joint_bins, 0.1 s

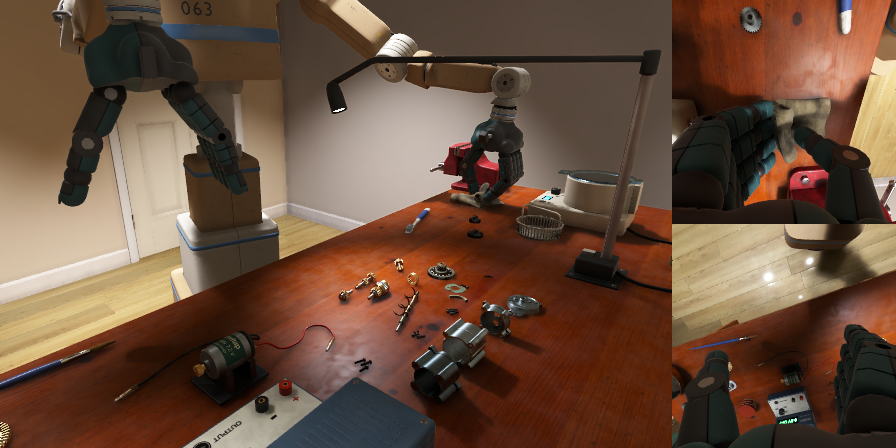R joints 52 14 57 16 -107 -82, 663 -241 967, 0 0 -100, 0 100 0, 156, tips 0 -96 181, 43 93 184, 14 93 184, -14 93 184, -43 93 184. L joints 27 42 49 40 -90 4, 480 575 808, -11 -5 -99, -91 -39 12, 27, tips 0 28 181, 43 -25 184, 14 -25 184, -14 -25 184, -43 -25 184. Torso joints 608. Camera 1247 -300 1094, -83 46 -33, 48 87 0

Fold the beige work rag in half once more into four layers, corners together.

128 128 128 128 128 128 255 128 128 128 128 128 128 128 128 128 128 128 128 128 128 128 130 127 124 127 124 129 46 128 128 128 128 128 128 128 128 128 128 128 128 128 128 128 128
